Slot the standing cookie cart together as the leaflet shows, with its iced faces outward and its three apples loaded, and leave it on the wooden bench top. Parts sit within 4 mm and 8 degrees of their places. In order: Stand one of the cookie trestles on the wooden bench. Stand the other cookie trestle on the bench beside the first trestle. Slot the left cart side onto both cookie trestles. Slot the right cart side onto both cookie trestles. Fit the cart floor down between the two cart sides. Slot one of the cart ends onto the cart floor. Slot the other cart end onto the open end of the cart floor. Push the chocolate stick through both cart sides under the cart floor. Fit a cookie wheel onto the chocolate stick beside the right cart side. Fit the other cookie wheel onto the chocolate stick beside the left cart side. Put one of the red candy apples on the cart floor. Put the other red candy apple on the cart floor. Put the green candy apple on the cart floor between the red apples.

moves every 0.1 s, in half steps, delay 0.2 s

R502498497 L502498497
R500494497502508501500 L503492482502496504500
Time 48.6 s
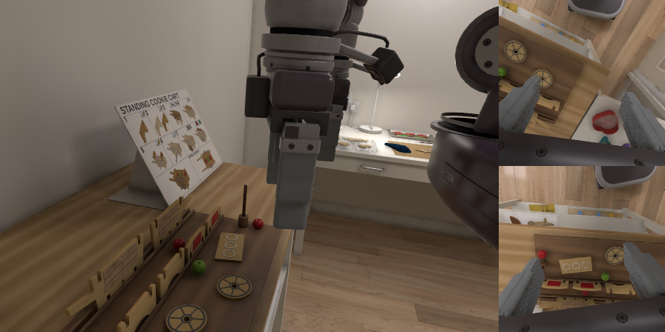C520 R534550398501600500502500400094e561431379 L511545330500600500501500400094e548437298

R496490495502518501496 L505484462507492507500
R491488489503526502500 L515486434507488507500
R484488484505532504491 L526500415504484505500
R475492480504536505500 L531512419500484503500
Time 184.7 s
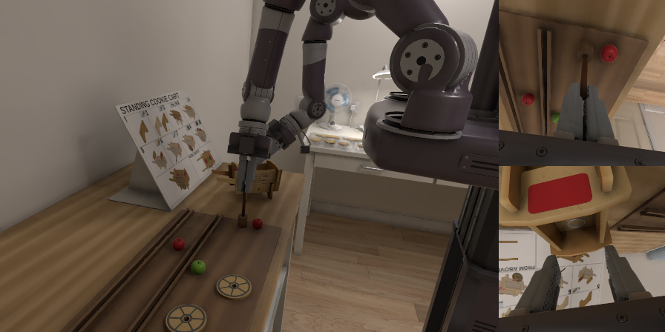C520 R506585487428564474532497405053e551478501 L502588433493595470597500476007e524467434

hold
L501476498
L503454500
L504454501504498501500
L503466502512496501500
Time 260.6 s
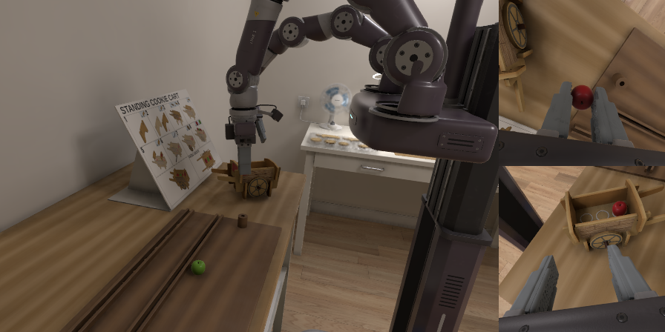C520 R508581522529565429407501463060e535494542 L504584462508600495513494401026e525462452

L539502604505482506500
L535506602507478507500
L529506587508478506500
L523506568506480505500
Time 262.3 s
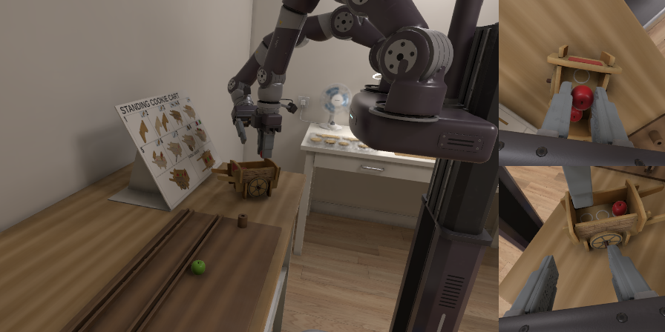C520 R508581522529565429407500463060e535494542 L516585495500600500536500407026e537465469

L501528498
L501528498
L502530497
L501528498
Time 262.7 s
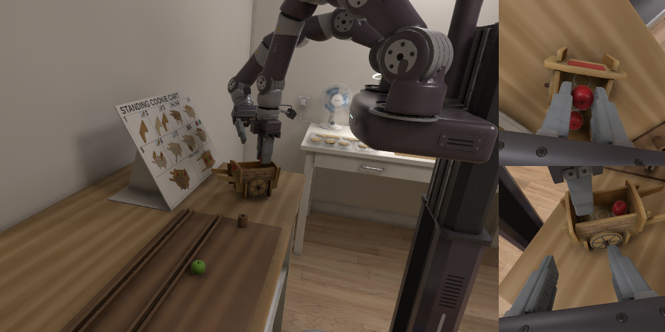C520 R508581522529565429407500463060e535494542 L516592495500600500536500407026e535470471

L501524498
L502522497
L501516498
L501510498
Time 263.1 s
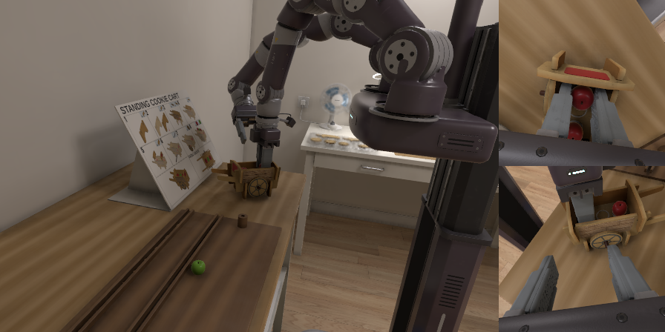C520 R508581522529565429407500463060e535494542 L516597495500600500536500407026e534475473

L502506497
L502502497
hold
hold
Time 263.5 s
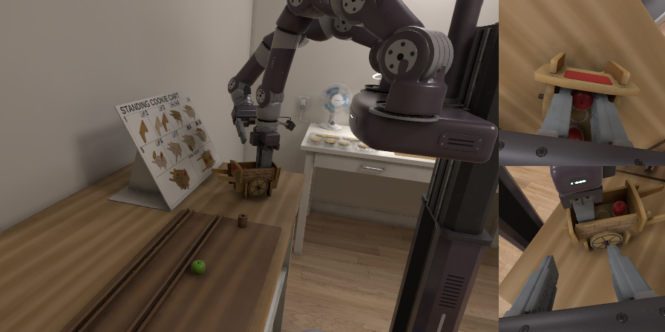C520 R509581522529565429407500463060e535494542 L516598496500600500536500407026e533476474

L502502497500500500504
hold
hold
hold
hold
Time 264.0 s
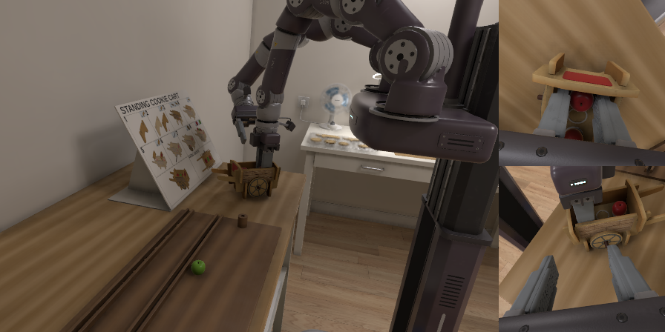C520 R508581522529565429407500463060e535494542 L516599495500600500536500407030e533477474

hold
L502472497
L500446493
L499440477500506497500
L496448458498514496503
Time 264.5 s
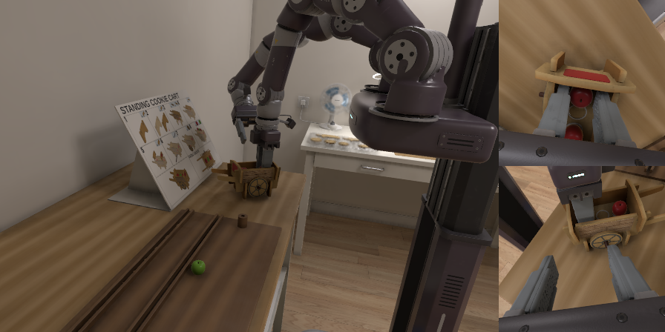C520 R508581522529565429407500463060e535494542 L516593495500600500536500407030e535472472

L493462428496520495500
L488472403493524493503
L489480391494522491500
L489486389494518491504
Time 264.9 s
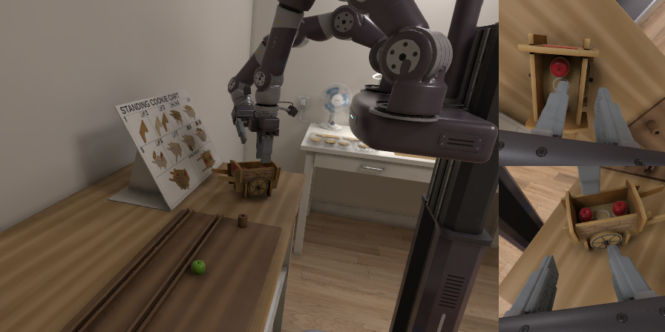C520 R508581522529565429407500463060e535494542 L513584478504600497521496402036e532463462

L489492389497514490500
L488496390497512490503
L484498392499510492500
L481502393500508493503
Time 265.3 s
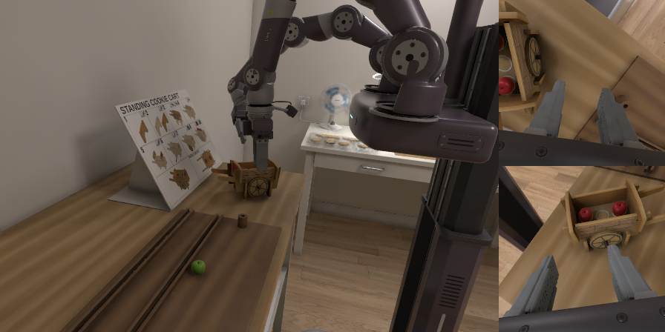C520 R508581522529565429407500463060e535494542 L511583458510599496511494401043e526459448

L478508393504506495500
L474512395504506498500
L467516398503506500500
L464520400503508502500
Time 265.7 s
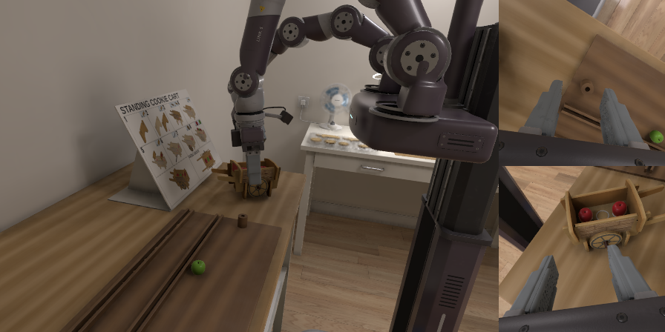C520 R508581522529565429407500463060e535494542 L506584436514599498506497400046e519460431

L460522402504510505500
L457526402503510507503
L454530406503514510500
L452532406502516511500
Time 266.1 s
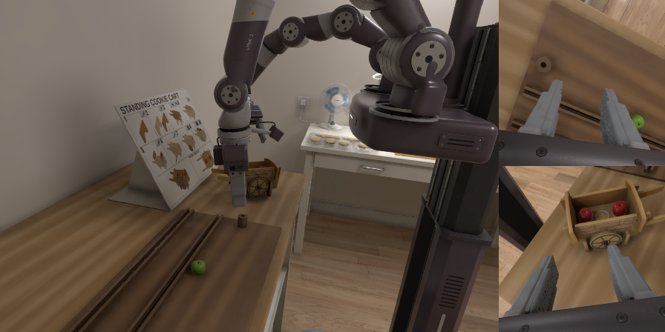C520 R508581522529565429407500463060e535494542 L496590412511599502498502400049e514466415

L452536406499520512500
L453540412498522513500
L459536426496522512500
L468530442496520509500
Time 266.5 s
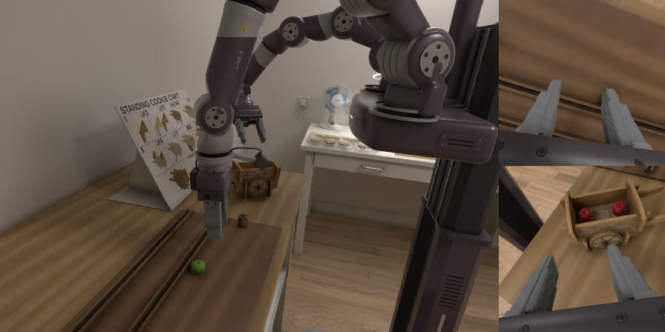C520 R508581522529565429407500463060e535494542 L485598393504600502483503402049e511475401

L482516467498512506500
hold
L501500498
Le489496502
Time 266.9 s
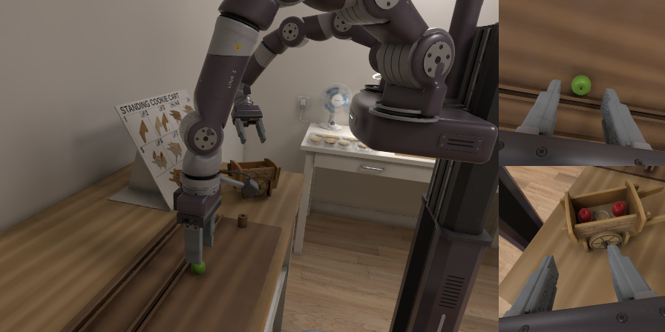C520 R508581522529565429407501463060e535494542 L482601388501600501476501403049e510480396

hold
hold
hold
hold
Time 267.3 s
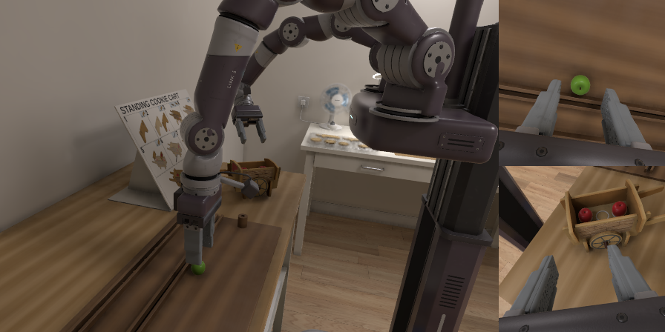C520 R508581522529565429407501463060e535494542 L482601388501600501476501403049e509479396

hold
L503496502
hold
L503498502
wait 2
L502498501
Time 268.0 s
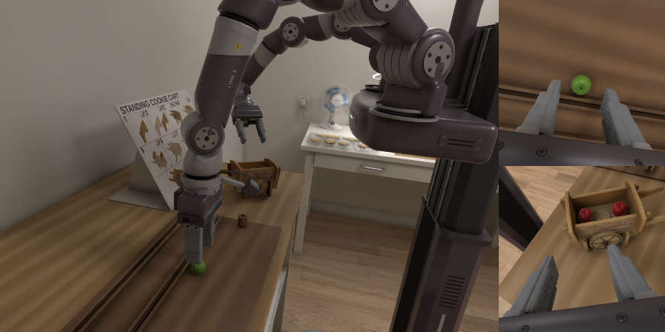C520 R508581522529565429407501463060e535494542 L482601388501600501476501403049e509479396

L499506502499500502497
L496522502499502502500
L497530500499502502497
L498528499
L500524500500500500497
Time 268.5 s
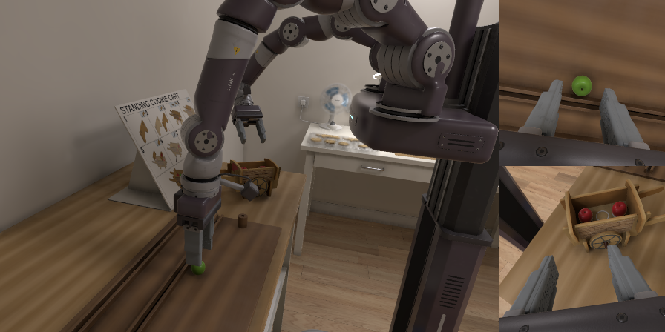C520 R508581522529565429407500463060e535494542 L481604388500600500475500403043e508483396

L502522501
L502516501499500502497
L503508500
hold
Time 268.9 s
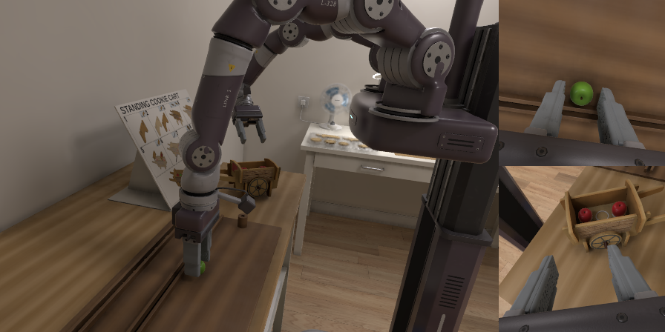C520 R508581522529565429407501463060e535494542 L481610388500600500475500403037e507488396

L503498500500500500500
L502496501500500500497
hold
L502498501500500500497
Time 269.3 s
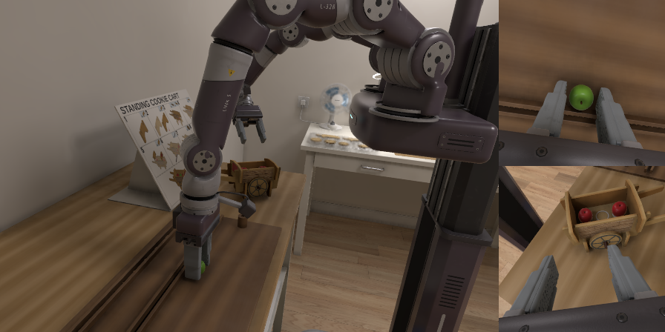C520 R508581522529565429407501463060e535494542 L481611388500600500475500403034e507488396

hold
L503498500500500500497
hold
L502498501500500500497
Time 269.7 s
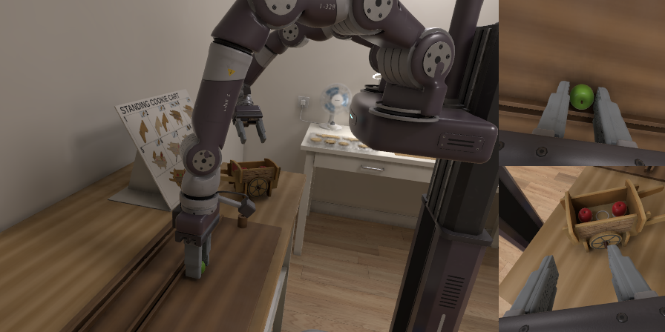C520 R508581522529565429407501463060e535494542 L481611388500600500475500403028e507488396

L502498501
L502498501500500500497
L503498500
hold
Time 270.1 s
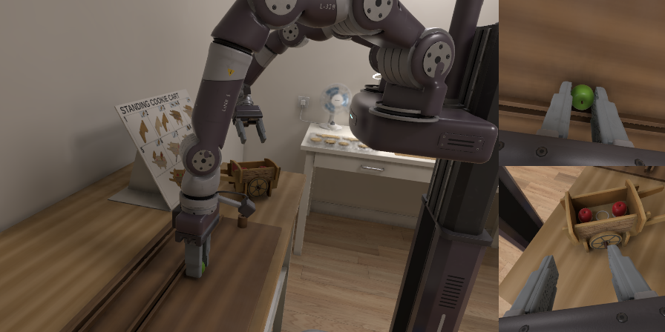C520 R508581522529565429407501463060e535494542 L481611388500600500475500403026e507488396

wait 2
L511476515501494498500
L520454534501488496500
L529442555500482493500
L538442574501480491500
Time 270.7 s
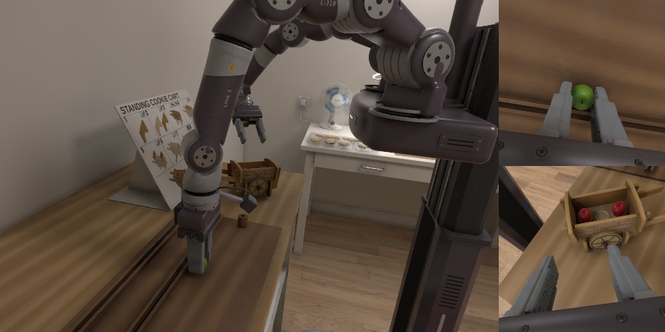C520 R508581521529565429407501463060e535494542 L484605393502600500481501402026e508483398

L543444585501480491500
L545450589500482490500
L542456589497484490500
L542460592499486492500
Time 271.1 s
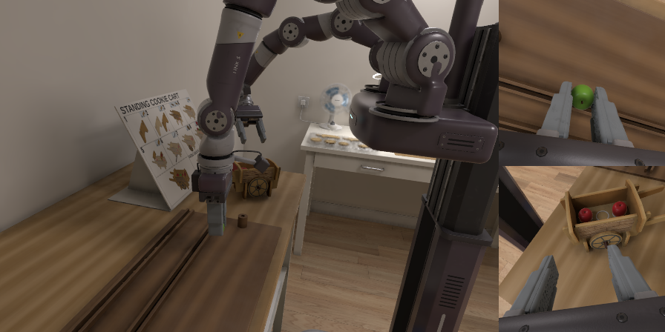C520 R508581522529565429407501463060e535494542 L492594411508600500495500400026e511471410

L538466594497488493500
L537470596496490495500
L533474598497492498500
L529478600497492500500
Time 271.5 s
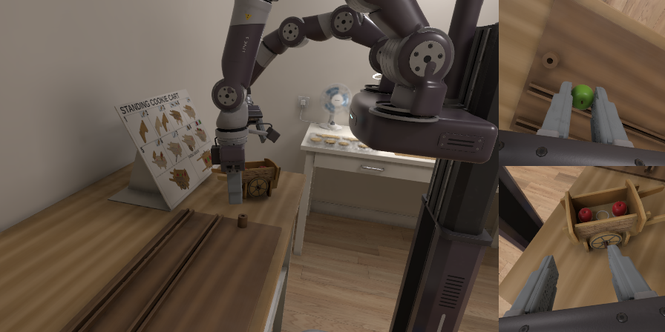C520 R508581522529565429407501463060e535494542 L499587428512599497502497400026e515464426

L524482604496492502500
L521486604498492503500
L517490603501492506500
L515492607503490507500
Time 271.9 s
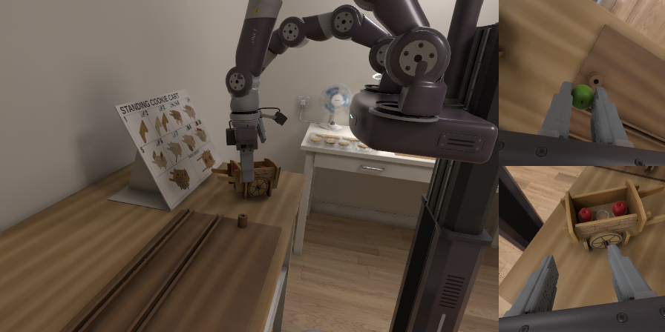C520 R508581522529565429407501463060e535494542 L504584450510599494508493401026e521461443

L513498605503486507500
L510502606504484508500
L509504607506480509500
L509506605506476509500
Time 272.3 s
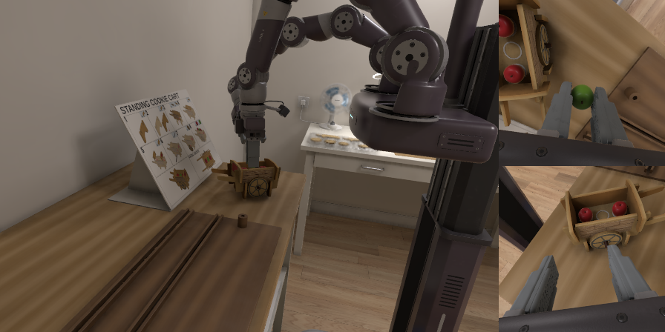C520 R508581522529565429407500463060e535494542 L507583472505600495518494402026e528462457

L509508587507478507500
L508508565506480505500
L504504535
L502500511504496501500
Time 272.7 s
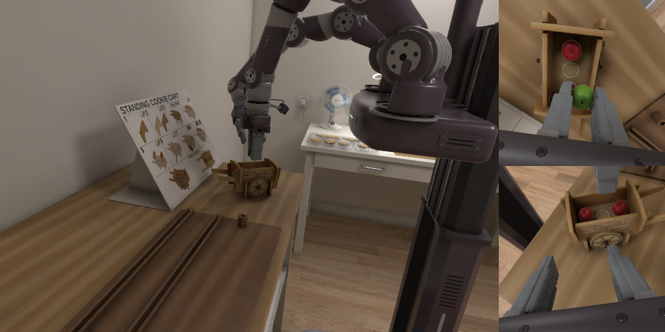C520 R508581522529565429407500463060e535494542 L508585491500600499534499406026e532466466

hold
hold
hold
hold
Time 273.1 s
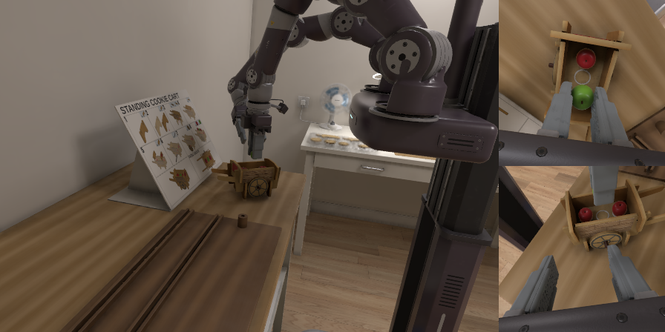C520 R508581522529565429407500463060e535494542 L508585493500600500535500406026e532467467

hold
L501500496
hold
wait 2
L501510498500498500500
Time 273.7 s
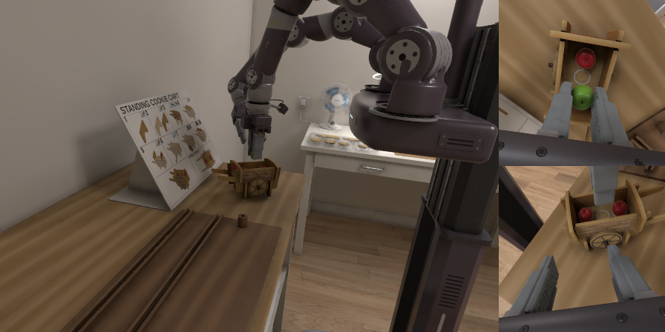C520 R508581522529565429407500463060e535494542 L508586493500600500535500406026e532467467

L500522497
L500528497
L500526497
L502526497
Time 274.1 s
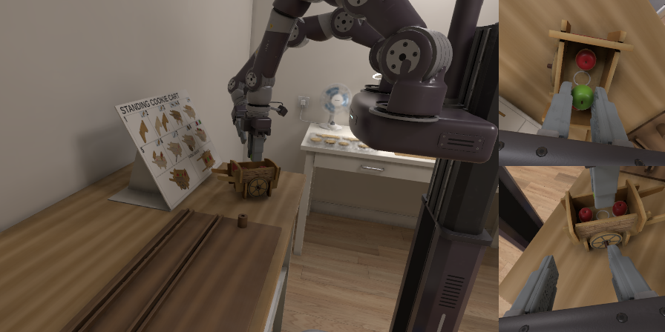C520 R508581522529565429407500463060e535494542 L508590492500600500536500407026e531470468

L502526497
L501526498
L502522497
L502516497
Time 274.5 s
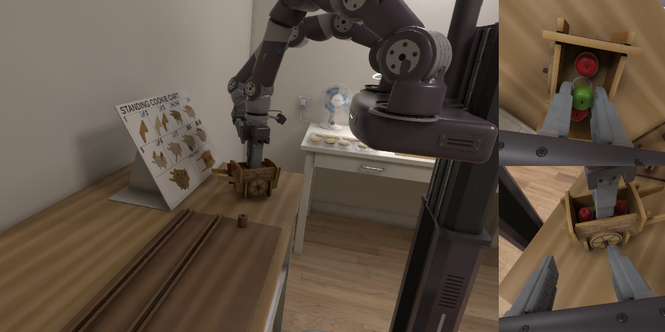C520 R508581522529565429407500463060e535494542 L508595492500600500536500407026e529475469

L501510498
hold
hold
L501500498500498500505
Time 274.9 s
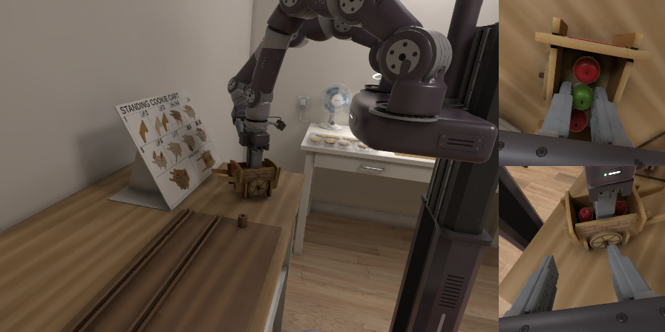C520 R508581522529565429407500463060e535494542 L508598492500600500536500407026e529477470

hold
hold
hold
L502498497
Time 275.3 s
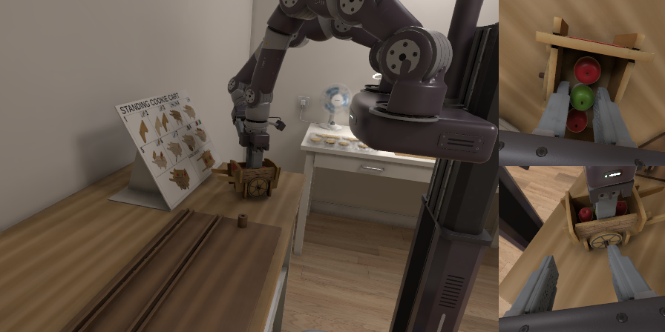C520 R508581522529565429407500463060e535494542 L508599492500600500537500407031e529477470

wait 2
L501476498
L502454497
L503442492
L507440487
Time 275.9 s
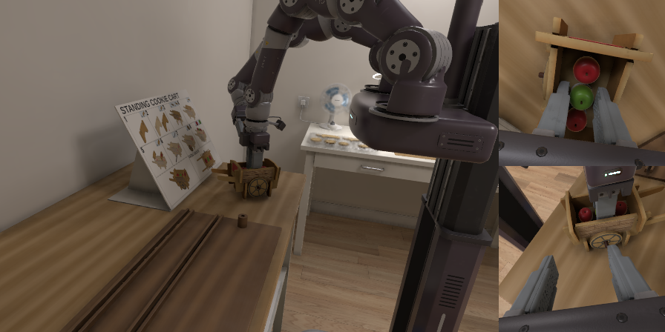C520 R508581522529565429407500463060e535494542 L508594492500600500537500407031e530473469

L510438475
L514438463500500500516
L517444448
L517454438498500499520
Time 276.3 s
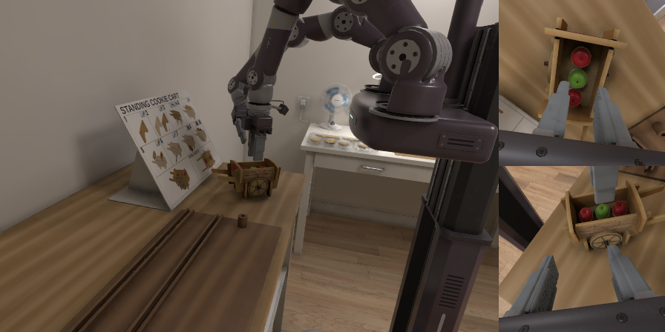C520 R508581522529565429407500463060e535494542 L509582489500600501537501407035e534462463

L517462431
L519470430498500499513
L518476437
L513480451
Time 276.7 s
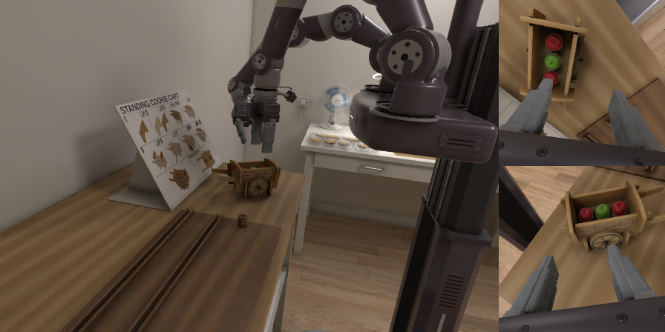C520 R508581522529565429407500463060e535494542 L513573476500600501537501407079e537452453

L507488473
L503496490
hold
hold
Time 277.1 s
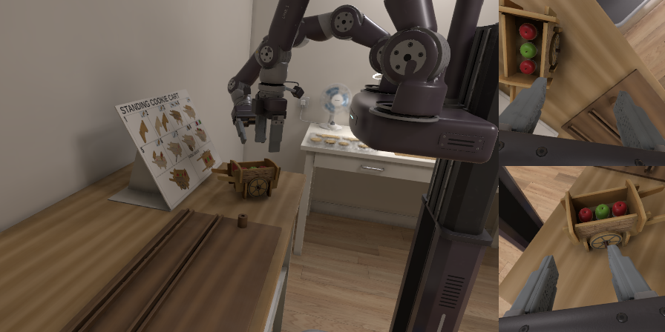C520 R508581522529565429407500463060e535494542 L515570468500600500537500407080e538449449

hold
hold
hold
hold
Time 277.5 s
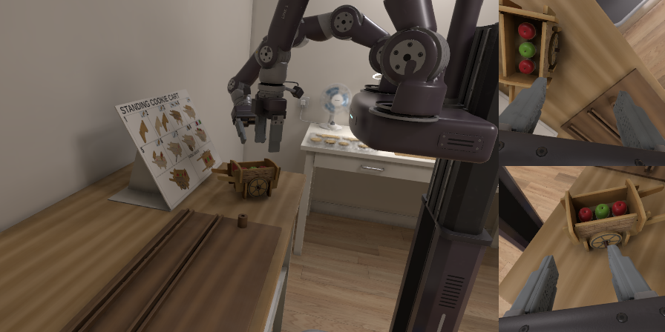C520 R508581522529565429407500463060e535494542 L515570468500600500537500407080e538449449

hold
hold
hold
hold
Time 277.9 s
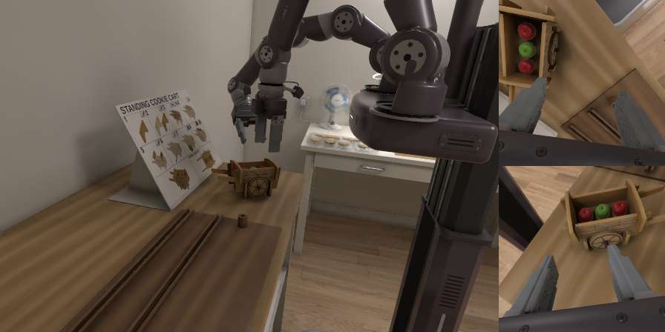C520 R508581522529565429407500463060e535494542 L515570468500600500537500407080e538449449

hold
hold
hold
hold
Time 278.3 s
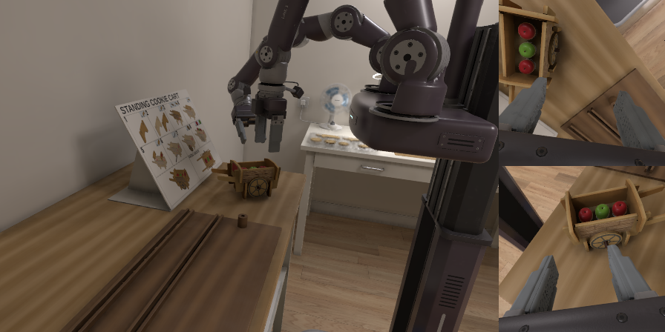C520 R508581522529565429407500463060e535494542 L515570468500600500537500407080e538449449

done
